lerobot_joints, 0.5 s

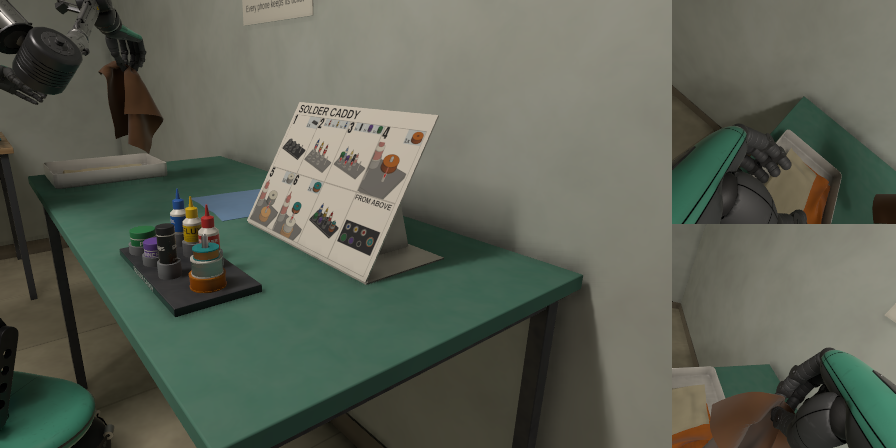R joints -8 43 10 133 39 -64 21, 445 -267 342, 30 16 -94, 95 7 32, 0, tips 17 45 122, 22 58 125, 4 60 125, -13 55 122, -28 56 109. L joints 27 52 -44 105 77 -33 58, 481 84 273, -7 -88 -48, -97 -5 24, 44, tips 15 -18 124, 21 -76 125, 4 -77 125, -12 -77 122, -28 -79 109. Torso joints 458. Base. Camera -794 -1180 334, 93 22 -30, 24 -97 0
{"right_j1.pos": -8.0, "right_j2.pos": 42.6, "right_j3.pos": 9.9, "right_j4.pos": 132.6, "right_j5.pos": 39.5, "right_j6.pos": -63.8, "right_j7.pos": 21.2, "right_grip.pos": 0, "right_thumb_x.pos": 17.0, "right_thumb_y.pos": 44.6, "right_thumb_z.pos": 121.6, "right_index_x.pos": 22.0, "right_index_y.pos": 58.3, "right_index_z.pos": 124.6, "right_middle_x.pos": 4.1, "right_middle_y.pos": 59.7, "right_middle_z.pos": 124.7, "right_ring_x.pos": -12.7, "right_ring_y.pos": 55.2, "right_ring_z.pos": 122.0, "right_little_x.pos": -27.7, "right_little_y.pos": 56.3, "right_little_z.pos": 109.3, "left_j1.pos": 26.9, "left_j2.pos": 52.4, "left_j3.pos": -43.9, "left_j4.pos": 105.4, "left_j5.pos": 76.6, "left_j6.pos": -33.2, "left_j7.pos": 58.3, "left_grip.pos": 45, "left_thumb_x.pos": 14.8, "left_thumb_y.pos": -17.8, "left_thumb_z.pos": 124.4, "left_index_x.pos": 21.2, "left_index_y.pos": -76.0, "left_index_z.pos": 125.2, "left_middle_x.pos": 4.0, "left_middle_y.pos": -76.7, "left_middle_z.pos": 125.0, "left_ring_x.pos": -12.2, "left_ring_y.pos": -76.8, "left_ring_z.pos": 121.9, "left_little_x.pos": -27.9, "left_little_y.pos": -79.2, "left_little_z.pos": 108.9, "t1.pos": 458.1, "forward.pos": 0.0, "left.pos": 0.0, "turn_left.pos": 0.0}

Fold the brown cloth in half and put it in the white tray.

{"right_j1.pos": -5.8, "right_j2.pos": 44.1, "right_j3.pos": 8.3, "right_j4.pos": 130.6, "right_j5.pos": 44.1, "right_j6.pos": -62.4, "right_j7.pos": 17.4, "right_grip.pos": 0, "right_thumb_x.pos": 19.1, "right_thumb_y.pos": 69.6, "right_thumb_z.pos": 107.8, "right_index_x.pos": 20.2, "right_index_y.pos": 41.4, "right_index_z.pos": 117.4, "right_middle_x.pos": 4.6, "right_middle_y.pos": 51.4, "right_middle_z.pos": 121.1, "right_ring_x.pos": -12.6, "right_ring_y.pos": 55.2, "right_ring_z.pos": 121.7, "right_little_x.pos": -27.7, "right_little_y.pos": 56.2, "right_little_z.pos": 109.3, "left_j1.pos": 33.6, "left_j2.pos": 43.3, "left_j3.pos": -45.9, "left_j4.pos": 98.3, "left_j5.pos": 84.9, "left_j6.pos": -45.8, "left_j7.pos": 62.2, "left_grip.pos": 45, "left_thumb_x.pos": 14.9, "left_thumb_y.pos": -17.5, "left_thumb_z.pos": 124.4, "left_index_x.pos": 21.2, "left_index_y.pos": -76.1, "left_index_z.pos": 125.2, "left_middle_x.pos": 4.0, "left_middle_y.pos": -76.7, "left_middle_z.pos": 124.9, "left_ring_x.pos": -12.2, "left_ring_y.pos": -77.0, "left_ring_z.pos": 121.9, "left_little_x.pos": -27.8, "left_little_y.pos": -79.4, "left_little_z.pos": 108.9, "t1.pos": 458.1, "forward.pos": 0.0, "left.pos": 0.0, "turn_left.pos": 0.0}
